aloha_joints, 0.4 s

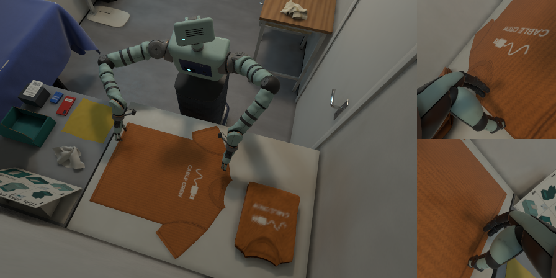R joints 61 77 -47 107 77 -74 71, 585 -307 45, 0 0 -100, 100 0 0, 51, tips 12 7 105, 18 71 106, 4 71 105. L joints -51 146 41 99 79 -30 79, 583 306 46, 0 0 -100, -100 0 0, 52, tips 13 -7 104, 18 -71 106, 4 -71 105. Torso joints 156. Base. Camera 1034 333 1315, -40 -11 -91, -28 96 1
[-0.886, 2.542, 0.716, 1.731, 1.381, -0.517, 1.376, 0.64, 0.013, -0.007, 0.104, 0.018, -0.071, 0.106, 0.004, -0.071, 0.105, 1.061, 1.338, -0.828, 1.872, 1.340, -1.283, 1.243, 0.64, 0.012, 0.007, 0.105, 0.018, 0.071, 0.106, 0.004, 0.071, 0.105, 0.156, 0.000, 0.000, 0.000]

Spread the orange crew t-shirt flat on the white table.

[-1.006, 2.546, 0.794, 1.705, 1.238, -0.519, 1.475, 0.65, 0.012, -0.007, 0.105, 0.018, -0.071, 0.106, 0.004, -0.071, 0.105, 1.029, 1.296, -0.843, 1.838, 1.270, -1.243, 1.236, 0.64, 0.012, 0.007, 0.105, 0.018, 0.072, 0.106, 0.003, 0.071, 0.105, 0.156, 0.000, 0.000, 0.000]
